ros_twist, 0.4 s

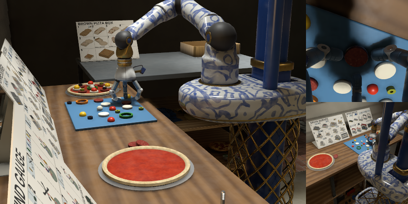R 370 -230 26, -1 0 -100, 19 98 0, 50, tips 0 -33 134, 28 16 134, -28 16 134. Base. Camera 743 1281 459, -30 -91 -27, -95 31 -1

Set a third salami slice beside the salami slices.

twist: {linear: {x: 0.000, y: -0.001, z: -0.029}, angular: {x: 0.00, y: 0.00, z: 0.00}}
gripper: {position: 0.049}
thumb: {thumb_x: 0.000, thumb_y: 0.000, thumb_z: 0.000}
index: {index_x: 0.000, index_y: 0.000, index_z: 0.000}
middle: {middle_x: 0.000, middle_y: 0.000, middle_z: 0.000}
cmd_vel: {linear: {x: 0.000, y: 0.000}, angular: {z: 0.000}}
